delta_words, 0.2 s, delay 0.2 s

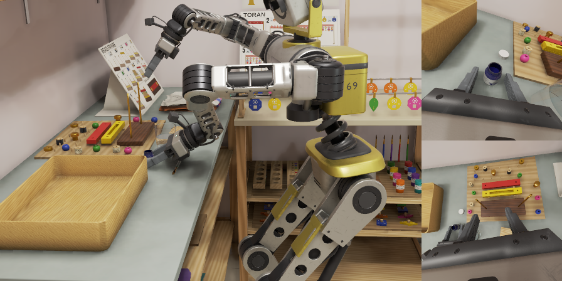R -213 355 1843, -59 81 -4, -6 0 100, 58. L -202 576 1616, -88 47 1, 1 0 100, 58. Base. Camera 591, -1 31 95, 100 4 0

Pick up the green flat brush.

R right 3 down 5 near 8 tipaway 1 ccw 2 tipright 1 L right 2 up 14 tipaway 0 B500500500
